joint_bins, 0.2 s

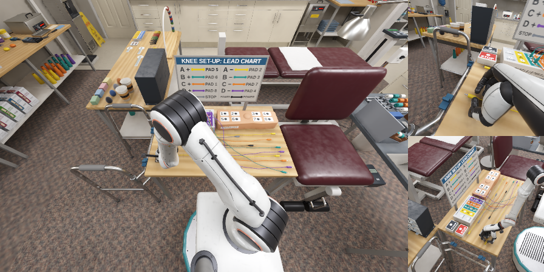R joints -50 45 120 36 -36 40, 466 460 12, 0 45 -89, 100 0 0, 3, tips 25 49 155, 26 84 157, 9 62 105, -14 57 94, -31 55 84. Torso joints 567. Base. Head 0 54. Camera 14 159 864, 58 0 -81, 0 -100 0

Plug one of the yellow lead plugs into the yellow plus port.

127 136 122 128 126 130 5 128 128 128 128 128 128 128 128 128 128 128 128 128 128 128 128 128 128 128 128 128
